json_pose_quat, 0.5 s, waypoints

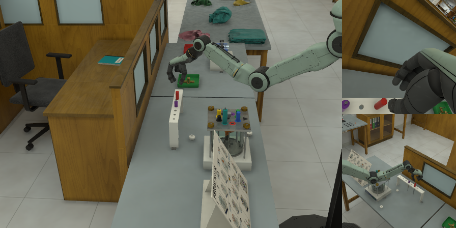R 689 -504 259, 5 -4 -100, 76 -64 7, 29, tips 19 32 149, 31 80 150, 8 80 150, -13 49 79. Base. Camera 876 1443 1151, -7 -87 -49, -100 9 -3
{"arm": {"position": [0.689, -0.504, 0.259], "rotation": [0.030, 0.907, 0.421, 0.016], "gripper": 0.029, "thumb": [0.019, 0.032, 0.149], "index": [0.031, 0.080, 0.150], "middle": [0.008, 0.080, 0.150], "ring": [-0.013, 0.049, 0.079]}, "base": [0.000, 0.000, 0.000]}

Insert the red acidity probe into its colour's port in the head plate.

{"arm": {"position": [0.688, -0.502, 0.207], "rotation": [0.031, 0.908, 0.417, 0.012]}}
